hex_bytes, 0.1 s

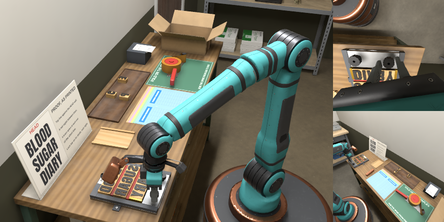R -19 892 818, 0 100 1, 0 1 -100, 38. Camera 942, 1 57 82, 100 -2 0

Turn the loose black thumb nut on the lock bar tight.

8007FF7F97F9804568A6C
